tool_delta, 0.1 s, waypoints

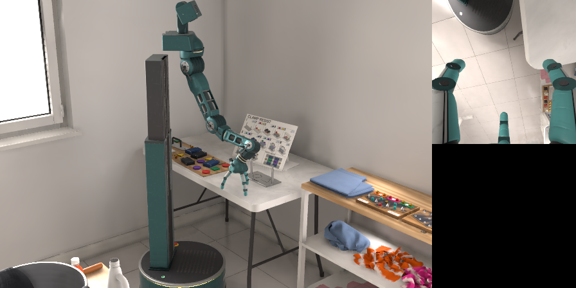R 113 1171 2752, 0 100 0, 99 0 -11, 148, tips 0 -84 153, 73 42 153, -73 42 153. Base. Camera 1288, 0 32 95, 100 0 0

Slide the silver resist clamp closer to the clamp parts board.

R500499499500500500500 B526500486
